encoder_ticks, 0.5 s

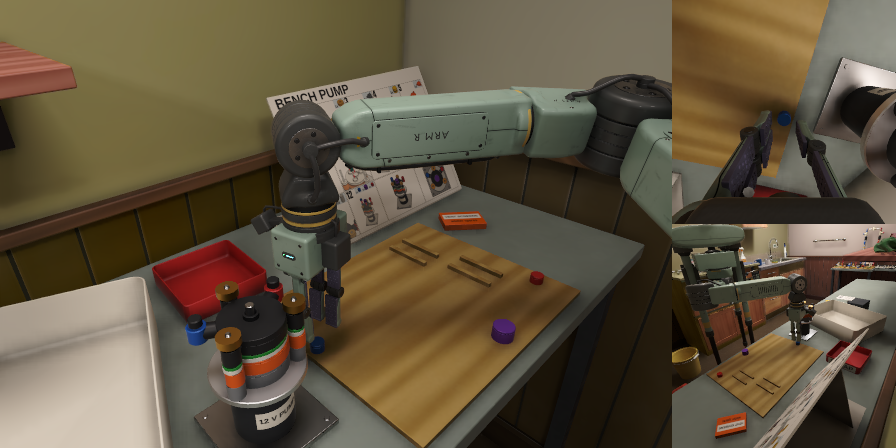R joints 28 98 -87 107 -82 90 44, 656 212 840, 0 0 -100, -58 81 0, 30. Torso joints 611. Base. Camera 200 349 1237, 83 -31 -47, -36 -93 -2
2365,3161,1054,3270,1117,3074,2553,30,611,0,0,2048

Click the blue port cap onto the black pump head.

2363,3140,1023,3277,1088,3052,2552,10,611,0,0,2048
